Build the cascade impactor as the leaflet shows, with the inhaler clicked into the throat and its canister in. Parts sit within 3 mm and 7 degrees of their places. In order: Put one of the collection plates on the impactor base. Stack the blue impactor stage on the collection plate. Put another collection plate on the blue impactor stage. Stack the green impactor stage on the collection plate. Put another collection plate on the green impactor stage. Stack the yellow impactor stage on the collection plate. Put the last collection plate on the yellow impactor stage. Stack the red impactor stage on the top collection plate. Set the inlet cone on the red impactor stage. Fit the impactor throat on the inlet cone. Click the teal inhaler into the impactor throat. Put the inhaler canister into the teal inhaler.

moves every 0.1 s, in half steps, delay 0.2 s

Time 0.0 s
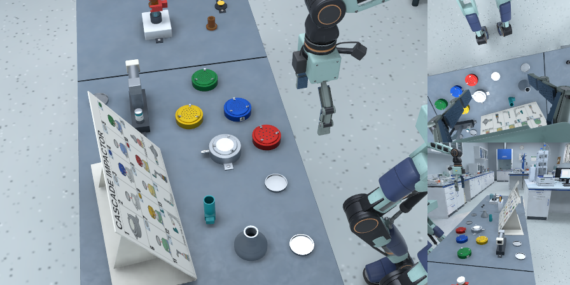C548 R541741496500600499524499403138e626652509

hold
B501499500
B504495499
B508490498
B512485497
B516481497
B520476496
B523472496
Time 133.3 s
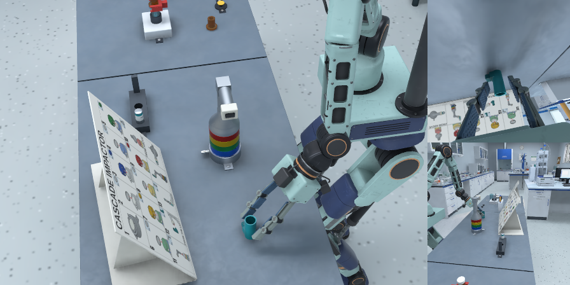C548 R509803463439574474540501408052e556670513

R507488504e477496519
R518480508e507484520
R530464513
R533452515502500497500
R524462514507500483500
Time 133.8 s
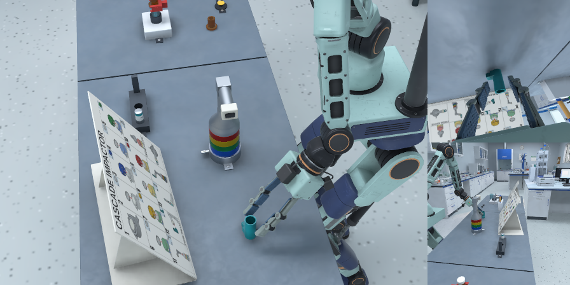C548 R511800464439575474540501408052e548669518

R513476510513500473500
R505482503515500470500e499482546
R506482501514500469500e482490538
R504484500514502469500e475496532
R504484500513500470500
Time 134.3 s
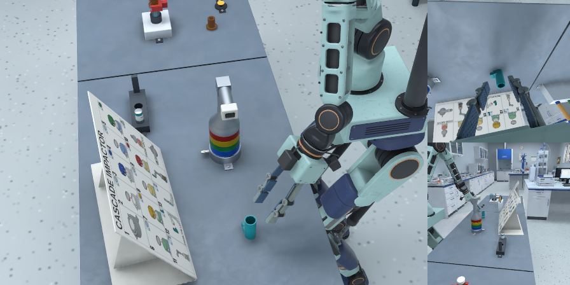C548 R517791467454587481541501409052e554661531

R504486500509500477500
R503486502506500485500
R502492501
R500498500
R500500500
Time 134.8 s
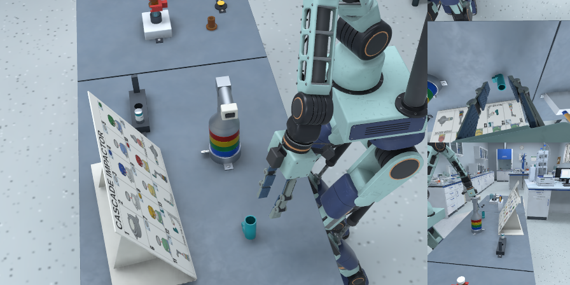C548 R518787467473596488540500409052e548660538

hold
R498500499500498500504
R492504498501492498500
R487506495502482497500
R485508494504462493500
R483508493505446491500
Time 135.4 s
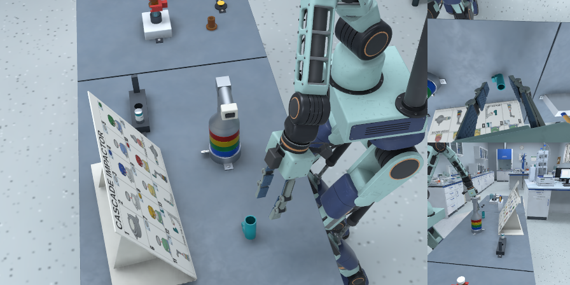C548 R516788466475596488547501412056e545661538

R483508493508438491500
R486508492510434492500
R488508493510434492500
R487506495510434494500e412558527
R485506494512434495500e400576528
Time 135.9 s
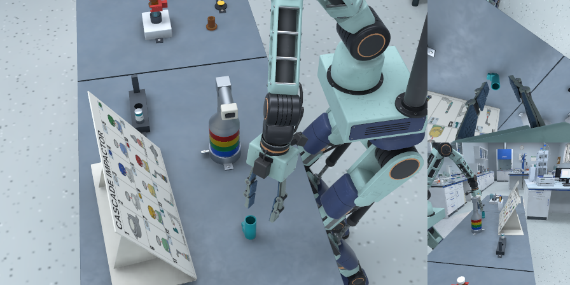C548 R513789465490598485584501446056e532667543

R485506494511438497500e409584521
R489506496508456498500e438564510
R495504497504474500500e462546506
R497504498503480502500e463548508
R498504499504482500500e452568511
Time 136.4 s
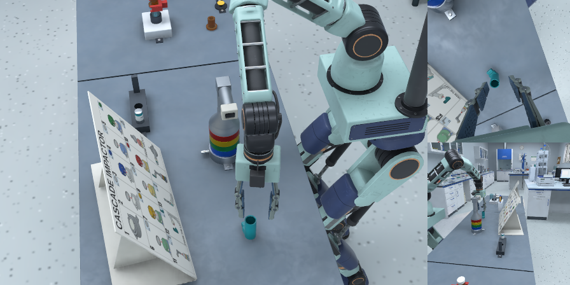C548 R509791463500600492600500495056e510685549

R497502498503484499500e442594512
R498504496503482499500e437626509
R497504498503482502500e438664499
R496502495503486502500e453688486
R494502499e476680474
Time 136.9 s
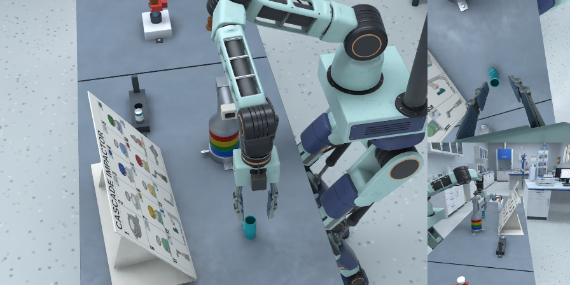C548 R509791463501600495599500513056e496707552

Re493610480
hold
hold
hold
R500500500
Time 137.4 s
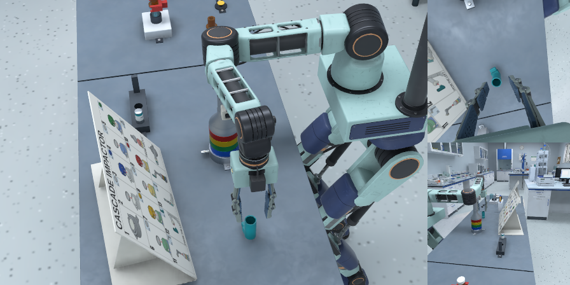C548 R508792463501600496598500517056e490742549

R500494500
R500482500e500482500
R502464501e500466500
R502452501e500456500
R500452500e500454500
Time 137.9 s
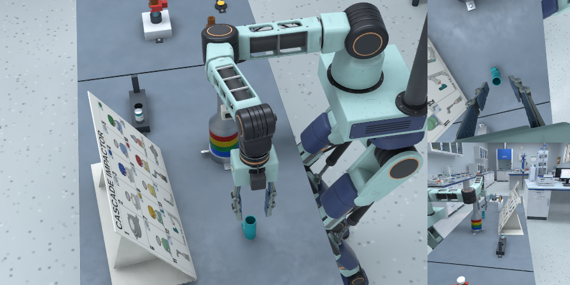C548 R508789463500600496598500518056e490740548

R500454500e500454500
R500456500e500456500
R500462500e500460500
R500466500e500462500
R500476500e500470500
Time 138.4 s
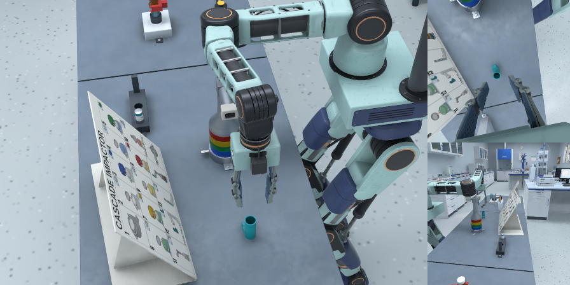C548 R508776463500600496598500518056e490727548

R500490500e500486500
hold
hold
hold
hold
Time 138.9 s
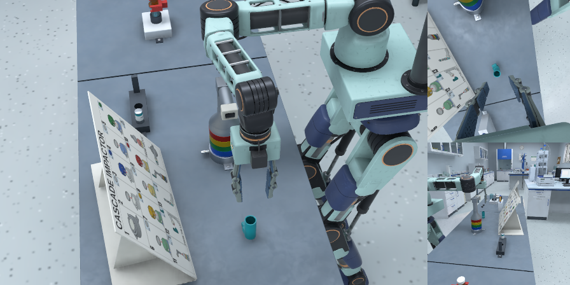C548 R508772463500600496598500518056e490721549

hold
R503500495
R508502486498500503500
R517506475494502506500e503482488
R525510466493502508500e505466480
R531512455489504510500e507464472
R540516447487504511500e510460467
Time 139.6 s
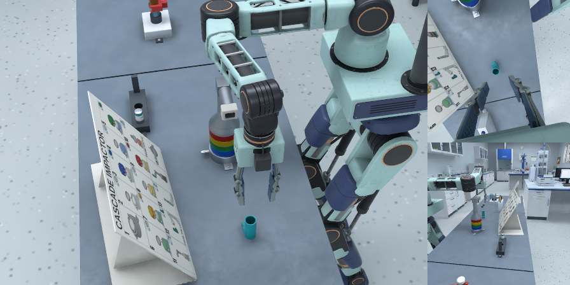C548 R510773460498600494599503517056e490720547

R549520443483504509500e515450462
R556522440482502508500e518438464
R565524441480502507500e524434459
R573526446478502506500e531430455
R579528451477500500500e539424458
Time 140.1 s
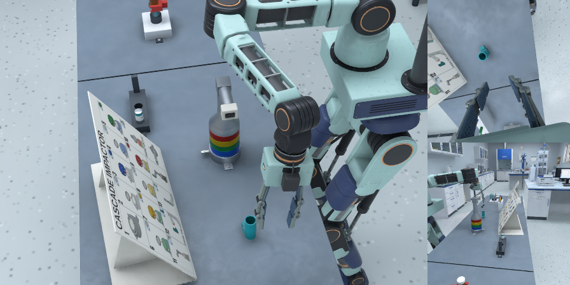C548 R521778446489598483598514513056e494707537

R583530461477498496500e548416458
R583528472479498492500e554418460
R585528485480498486500e561416464
R582524499483498481500e568414470
R574518508487498479500e577414475
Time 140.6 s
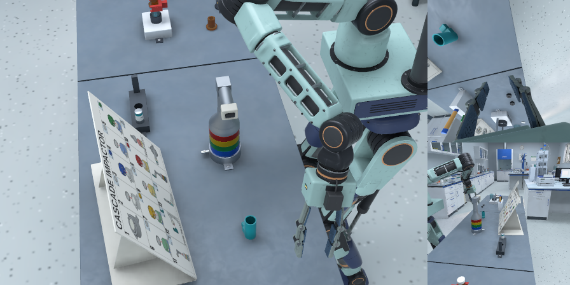C548 R542786433487592464598517509056e506686524

R566510513490496478500e583418481
R556502512492494479500e584424487
R540492507492488482500e584432491
R525484501495478485500e581440492
R512480500499472495500e575452495
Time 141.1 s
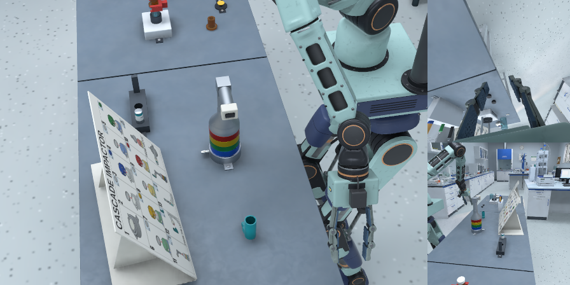C548 R561790434504588452600500510056e526664517

R496482502503468502500e563464495
R484486507505468507500e556474496
R473490514509468512500e549478496
R467490518511472513500e540484498
R459490522513476517500e535486500
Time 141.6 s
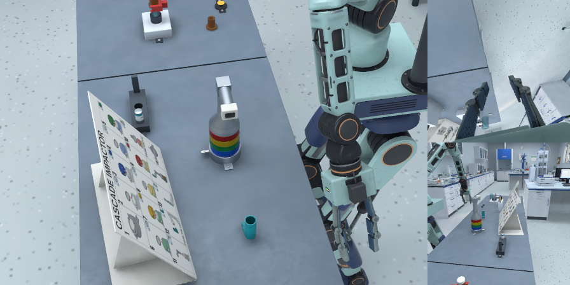C548 R563785435519587455594497534056e544652516

R455490525515478518500e532486500
R453490526515482518500e529488498
R452490523513486517500e525490501
R455490522512490516500e522492501
R461488519510492515500e520494502
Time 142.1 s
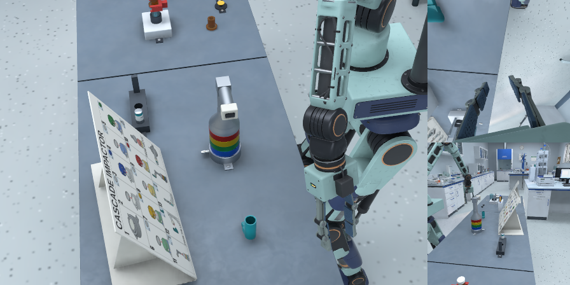C548 R552782441515594470583504555056e553649516

R470490515509494512500e513494501
R477492512508496510500
R484496507
R495498501
hold
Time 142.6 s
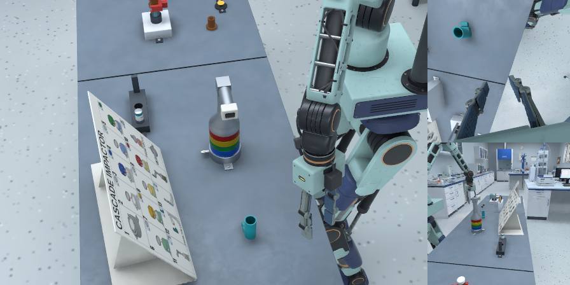C548 R542779446506598480579508561056e557647517

hold
R485502505
R467504513502502501500
R441506526508510502500
R420508534514520504500
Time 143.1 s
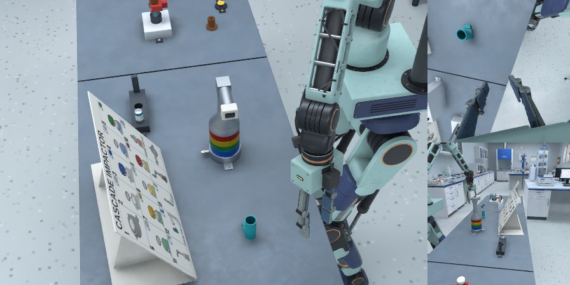C548 R539779447505598480578509561056e555647517

R405512540519524504500
R400514541521528503500
R403522538520526502500
R414532536515520502500
R441542526508512502500
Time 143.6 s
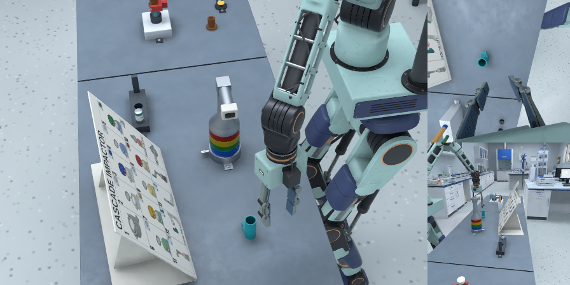C548 R519782456501600493588503548056e551651514

R470544512
R491534504
R498520499
R501508498500500500500
R501504498
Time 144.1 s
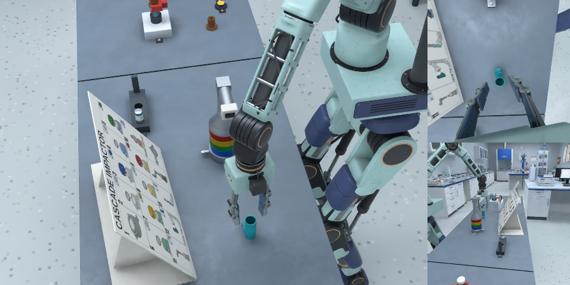C548 R505792462500600500592500539056e543658509

R500502500
hold
hold
R500500500
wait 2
R505516499500500500488
R509534496e502518480
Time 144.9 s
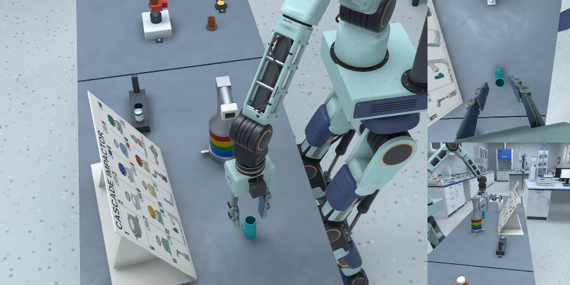C548 R505793462500600500592500539056e543659508

R506552497
R503562499
R498552499
R500536500
R502518501
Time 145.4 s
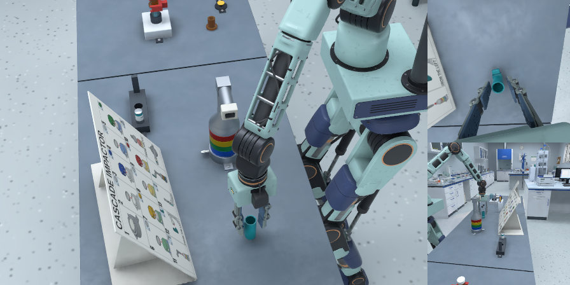C548 R506803461500600500592500539044e541665503

hold
hold
R500500500500500500460
R500500500500500500460
R500500500500500500460
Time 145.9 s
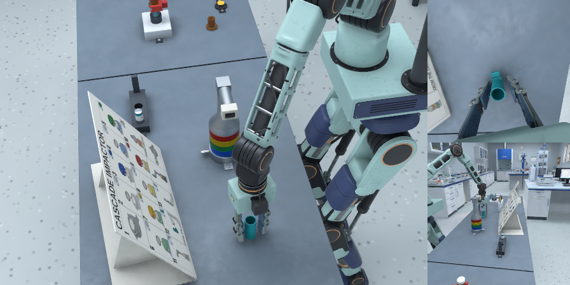C548 R506808461500600500592500539044e540668502

R500500500500500500466
hold
hold
R500496500
R500484500
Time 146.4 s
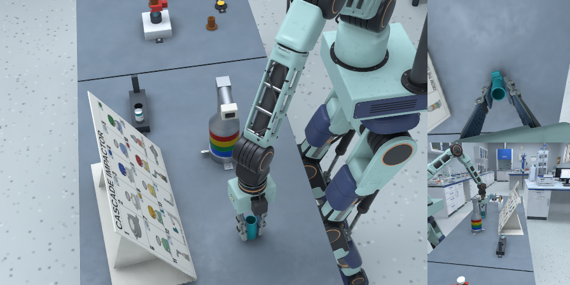C548 R506808461500600500592500539027e540668502

R500468500
R499442502500502500500
R499416502502504501500
R498402503502508501500
R496398507503510499500
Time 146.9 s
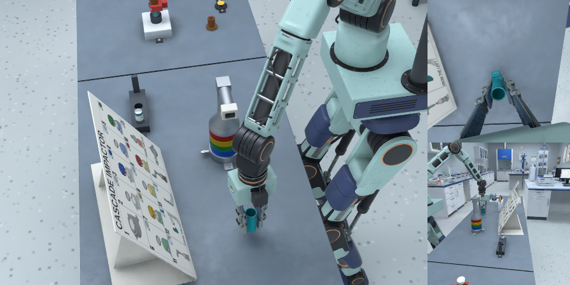C548 R506799461499600500593501538027e542663505

R495398513503510499500
R493398517503510499500
R494402522504512500500e533462538
R491404527504512500500
R488406537504512500500
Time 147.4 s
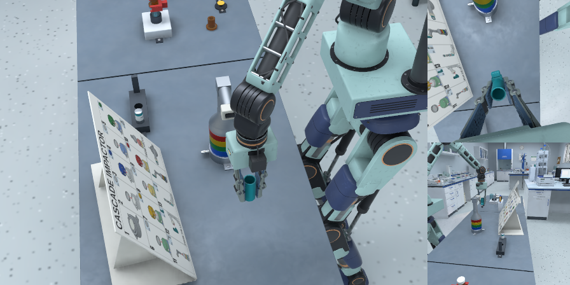C548 R505768465499600502596500528027e552647519

R482412550503512499500
R479422564503512499500
R474436575503510499500
R473454582503506499500
R474476580
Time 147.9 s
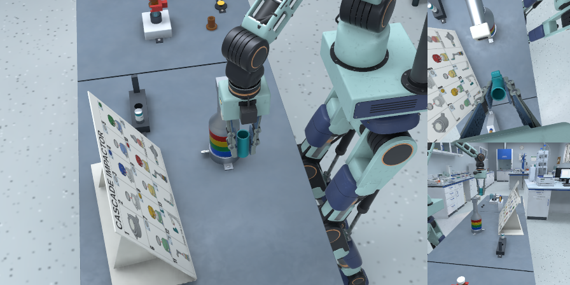C548 R501747478499600503598500518027e557640530

R483508553502502501500
R495536520
R499536502
R499522497
R500510500
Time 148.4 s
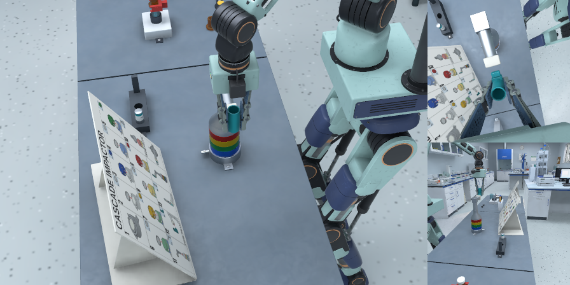C548 R497747492499600504599500516027e558637538

hold
R500502500
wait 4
R499500509
R498500520
R497500526
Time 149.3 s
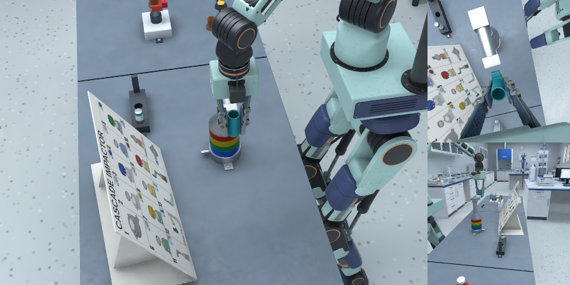C548 R497750492499600504599500516027e557638537

R496498527
R497500521
R498500515
R498498511
R498498511
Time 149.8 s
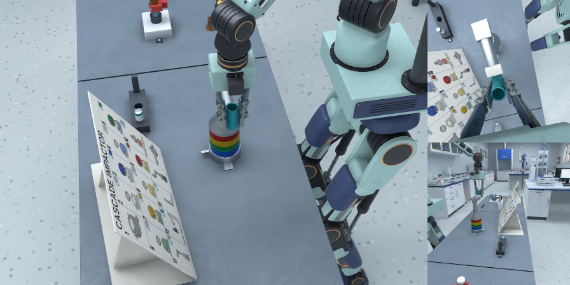C548 R496750498499600504599500516027e558637540

hold
hold
R500502496
R501502494
R502500492
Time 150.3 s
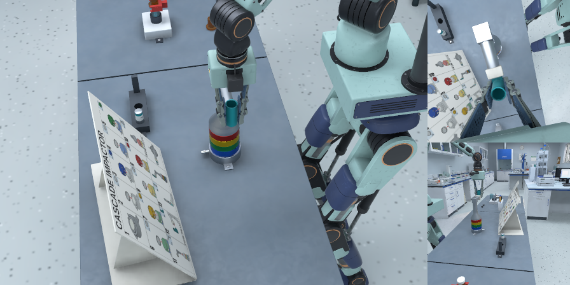C548 R496749499499600504599501516027e559636541

R502498492
R501498494
hold
hold
hold
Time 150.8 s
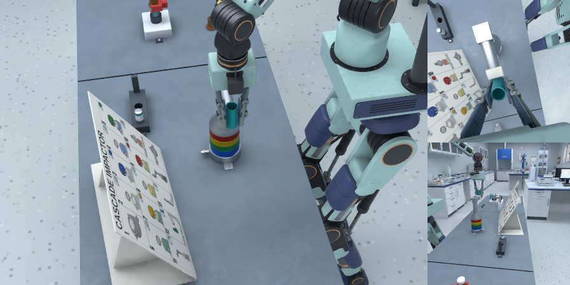C548 R496750498499600504599500516027e558636540

R500498500500500500523
hold
hold
hold
hold
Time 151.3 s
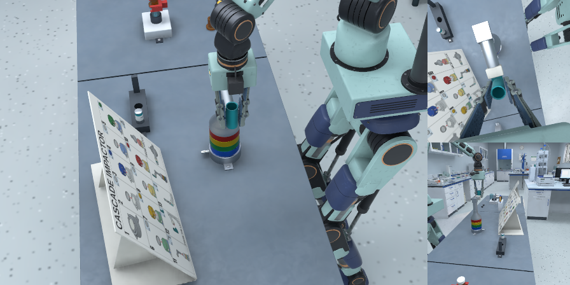C548 R496749498499600504599500516035e558636540

hold
R500498500
R500484500
R500464500
R497436501
R492418507
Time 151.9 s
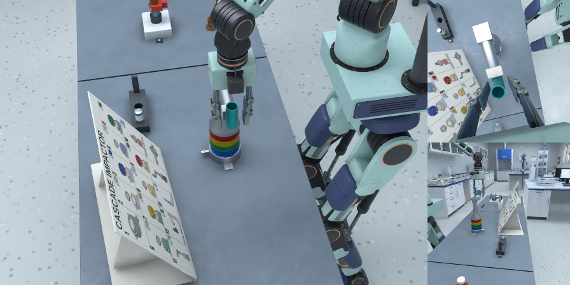C548 R496748498499600504599500516050e559636541

R464440530
R433476556
R417508567501502498500
R417522570e459514483
R420528569498502499500
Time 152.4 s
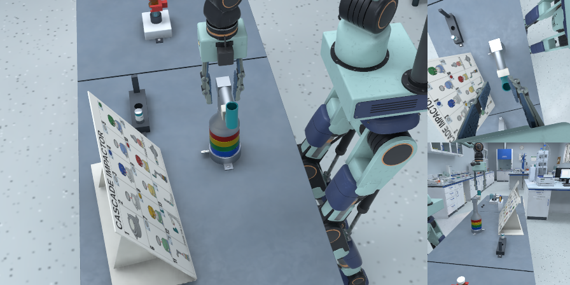C548 R489733504499600504599501516050e560635545

R419528566497504501500
R416530569
R419532566499504502500
R422534566
R422538566499504502500
